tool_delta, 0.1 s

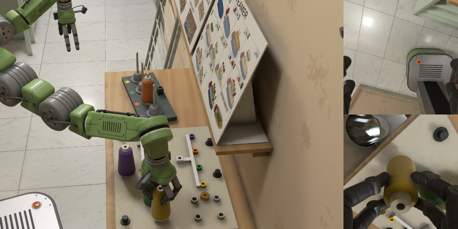R -17 1020 944, 6 99 9, -84 0 54, 25, tips 19 -20 146, 18 21 146, -18 20 145, -18 -19 145. L -423 1016 1821, 0 100 0, 38 0 -92, 126, tips 18 74 147, 18 -74 147, -18 -74 147, -18 74 147. Base. Camera 1144, 1 61 79, 100 -1 0

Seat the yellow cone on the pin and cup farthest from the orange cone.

R461492482500500500485t500515494i500477491m500479492r500521492 L500500500500500500500 B500500500
